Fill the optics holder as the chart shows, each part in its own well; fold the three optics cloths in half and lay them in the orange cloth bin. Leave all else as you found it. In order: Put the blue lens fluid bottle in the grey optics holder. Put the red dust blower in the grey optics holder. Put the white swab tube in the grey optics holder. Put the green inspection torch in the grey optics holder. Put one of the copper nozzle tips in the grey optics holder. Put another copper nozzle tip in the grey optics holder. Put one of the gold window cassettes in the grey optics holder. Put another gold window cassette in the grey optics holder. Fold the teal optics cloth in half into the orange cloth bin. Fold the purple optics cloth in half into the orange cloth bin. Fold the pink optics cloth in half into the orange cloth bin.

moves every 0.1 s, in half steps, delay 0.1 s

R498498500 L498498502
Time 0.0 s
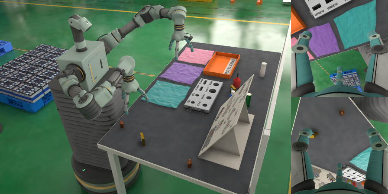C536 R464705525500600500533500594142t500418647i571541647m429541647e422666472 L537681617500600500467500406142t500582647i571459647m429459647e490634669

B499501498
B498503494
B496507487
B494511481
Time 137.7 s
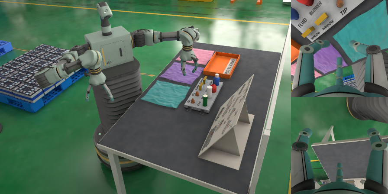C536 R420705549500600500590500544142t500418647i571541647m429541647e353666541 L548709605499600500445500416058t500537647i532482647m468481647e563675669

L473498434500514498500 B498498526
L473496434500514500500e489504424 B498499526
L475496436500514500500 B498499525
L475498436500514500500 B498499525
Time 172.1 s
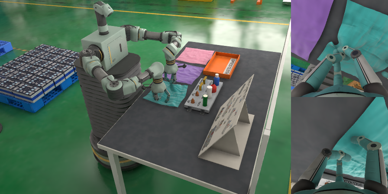C536 R500743575500600500547500588054t500523615i536520646m465520646e442689536 L524737620503600506553503415007t500501644i479512630m502492641e535686685

Rt500500498
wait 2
Rt500500497
Rt500499498
Rt500499498i493497500m507496500
Rt500500498i494498502m505497502
Rm506497502
Ri493497502m507497502
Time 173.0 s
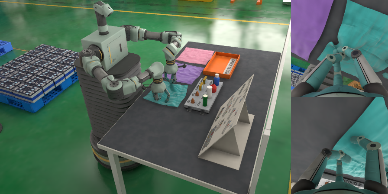C536 R500742575500600500547500588052t500523611i536519648m466519648e442688536 L524737620503600506553503415007t500501644i479512630m502491641e535686685

Ri491496500m509496500
Rt500500501i490496500m510495500
Ri489496499m511495499
Rt500500502i489496499m511495499
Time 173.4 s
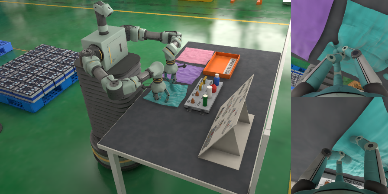C536 R501742575500600501547499588050t500523610i534518649m467518649e442688536 L524737620503600506553503415007t500501644i479512630m502492640e535686685

Rt500500502i489495499m511494498
Rt500500502i489495499m511494498
Rt500500502i489495498m511494498
Rt500500503i489495498m511495498
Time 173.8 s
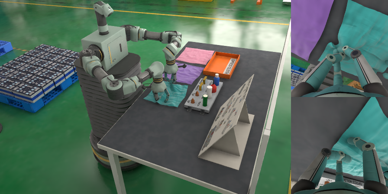C536 R501742575500600501547499588043t500523612i528516649m472515649e442688536 L524737620503600506553503415007t500501644i479512630m502492640e535686685

Rt500500503i490494498m510495498
Rm510495498
Rm509495497
Ri491494498m509495497
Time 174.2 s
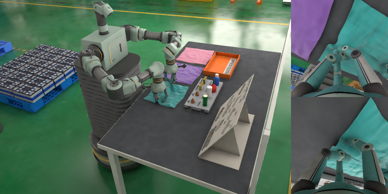C536 R500742575499600501547499588031t500523616i526516649m485509647e442689536 L524737620503600506553503415007t500501644i479512630m502492640e535686685

Rm509495497
Rm509495497
Rm508495497
hold
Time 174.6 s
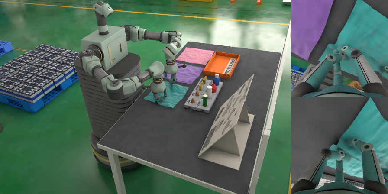C536 R500742575499600501547499588023t500523616i525516649m495503643e442689536 L524737620503600506553503415007t500501644i479512630m503491640e535686685

hold
hold
hold
hold
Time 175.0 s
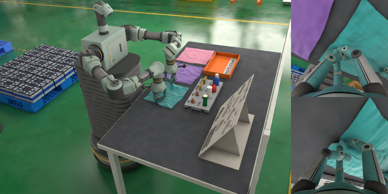C536 R500742575499600501547499588020t500523616i526516649m499501642e442689536 L524737620503600506553503415007t500501644i479512630m503492640e535686685

Lm510516489
Lt500505502i524486516m486502506
Lt500507502m486501506
Lt500506502
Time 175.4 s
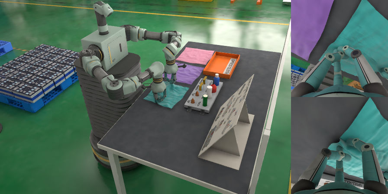C536 R500742575499600501547499588020t500523616i526516649m499501642e442689536 L524737620503600506553503415003t500506646i488506637m496493644e535686685

Lt500501500i515492509m494501502
Li513494509m500502500
Lt500499499i512495508
R498498500500500500500i489493498 Lt500497498i511497507m503504498
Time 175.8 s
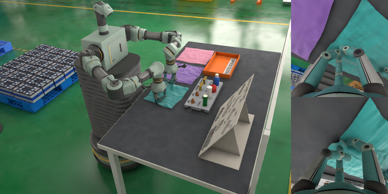C536 R500742575499600501547499588020t500523616i526516649m499501642e442689536 L524737620503600506553503415006t500508647i489504637m490491646e535686685

R500500498
R500502496498500498500i489493497 Lt500496498m503505498
R498502498496500498500i489493497 Lt500494497i505500506m505506497
R498502498 Lt500487493i497505499m514511491
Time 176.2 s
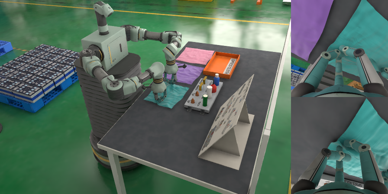C536 R500743575499600501547499588013t500523616i517510647m499500642e442689536 L524737620503600506553504415005t500508647i489504637m491492646e535686685

Ri490493496 Lt500479487i489509491m522516482
Ri489493496 Lt500479486i489509489m521516482
Rt500500498i489493495 Lt500482488i493507492m517514485
Rt500500499i489493495 Li498504497m514515487
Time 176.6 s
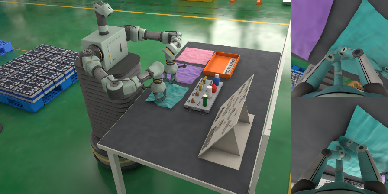C536 R500743575499600500547500588011t500523616i512507647m498499642e442689536 L524737620503600506553503415006t500502644i479510630m500493641e535686685

Rt500500499i489494495 Li501501501
Rt500500497
hold
Lt500485490m512515488
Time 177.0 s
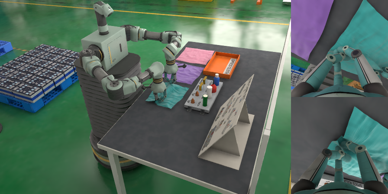C536 R500743575499600500547500588010t500523612i511506646m496498642e442688536 L524737620503600506553503415007t500502644i479512630m501492641e535686685

Rt500500499i495497499
Ri493496498
hold
Rt500500501
Rt500500502
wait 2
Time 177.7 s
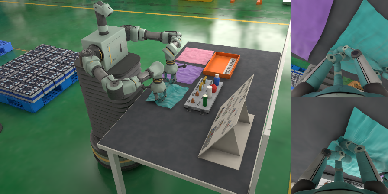C536 R500743575499600500547500588010t500523613i510506647m496498642e442688536 L524737620503600506553503415007t500502644i479512630m501492641e535686685

Rt500500499
Rt500500498
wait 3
Rt500500501
hold
Rt500500502
Rt500500502
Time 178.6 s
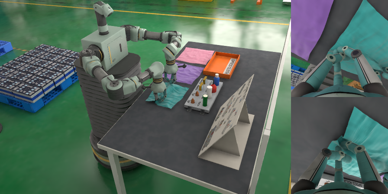C536 R500743575499600500547500588010t500523612i510506647m496498642e442688536 L524737620503600506553503415007t500501644i479512630m501492641e535686685

hold
Rt500500498
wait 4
Rt500500501
hold
Rt500500502
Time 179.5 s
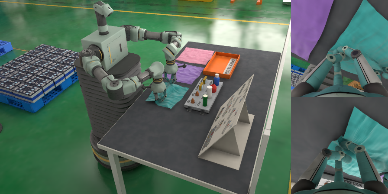C536 R500743575499600500547500588011t500523612i510506647m496498642e442688536 L524737620503600506553503415007t500501644i479512630m501492641e535686685

Rt500500502
hold
Rt500500498
hold
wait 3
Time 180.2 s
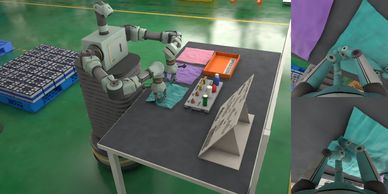C536 R500743575499600500547500588010t500523612i510506647m496498642e442688536 L524737620503600506553503415007t500501644i479512630m502492641e535686685

Rt500500501
hold
Rt500500502
Rt500500502
hold
Rt500500498
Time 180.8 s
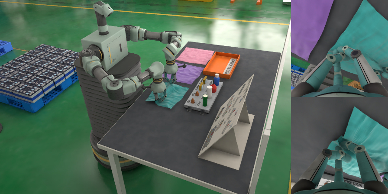C536 R500743575499600500547500588011t500523612i510506647m496498642e442688536 L524737620503600506553503415007t500501644i479512630m502492641e535686685

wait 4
Rt500500501
hold
Rt500500502
hold
hold
Rt500500498
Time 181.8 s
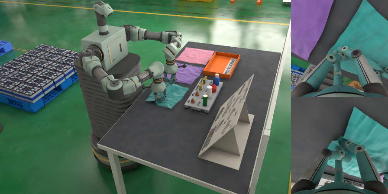C536 R500743575499600500547500588010t500523614i510506647m496498642e442688536 L524737620503600506553503415007t500501644i479512630m502491641e535686685

hold
Lm511516489
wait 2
Rt500500501
hold
Rt500500502
Rt500500502
hold
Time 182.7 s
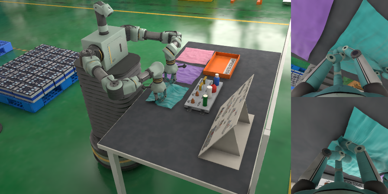C536 R500743575499600500547500588010t500523613i510506647m496498642e442688536 L524737620503600506553503415007t500501644i479512630m502492640e535686685

Rt500500498
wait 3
R500496500
R500490500t500500501
R500484500
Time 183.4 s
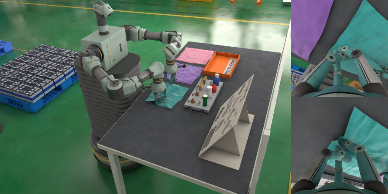C536 R500742575499600500547500588010t500523612i510506647m496498642e442688536 L524737620503600506553504415007t500501644i479512630m502491641e535686685

R498480500t500500502
R498478502
R498478502
R498478502t500500498
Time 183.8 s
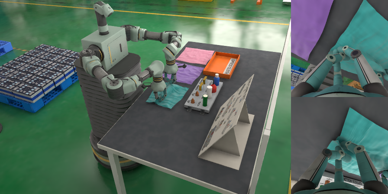C536 R500740574500600500547500588010t500523614i510506647m496498643e442686536 L524737620503600506553503415007t500501644i479512630m503492640e535686685

R498478502
hold
hold
hold
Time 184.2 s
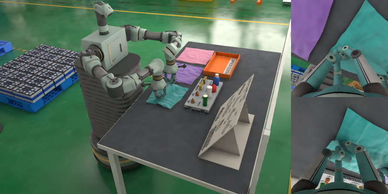C536 R500737575499600500547500588010t500523612i510506647m496498643e442685536 L524737620503600506553503415007t500501644i479512630m503492640e535686685

Rt500500501
hold
Rt500500502
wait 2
Rt500500498
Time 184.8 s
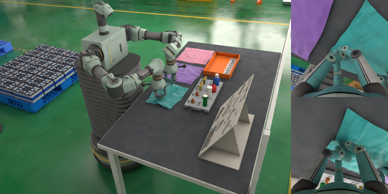C536 R500737575499600500547500588010t500524612i510506647m496498643e442685536 L524737620503600506553504415007t500501644i479512630m503492640e535686685

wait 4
Rt500500501
hold
Rt500500502
Rt500500502
hold
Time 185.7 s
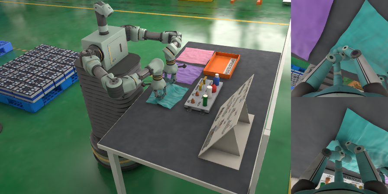C536 R500737575499600500547500588010t500524613i510506647m496498643e442685536 L524737620503600506553504415007t500501644i479512630m503492640e535686685

Rt500500498
hold
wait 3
Rt500500501
hold
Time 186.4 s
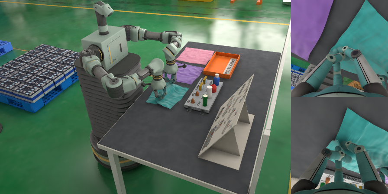C536 R500737575499600500547500588010t500524612i510506647m496498643e442685536 L524737620503600506553504415008t500500643i479512630m509493637e535686685

Rt500500502 Lm503514494
Lm498510499
hold
Rt500500498 Lm498510499
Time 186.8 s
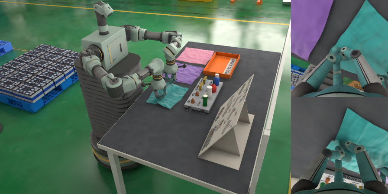C536 R500737575499600500547500588010t500524613i510506647m496498643e442685536 L524737620503600506553504415011t500498642i478513629m513497634e535686685

Lt500509504i526485517m476497513
hold
Lt500508504
Lt500492496i503497505m497507500
Rt500500501 Lt500483490i493505496m516513487
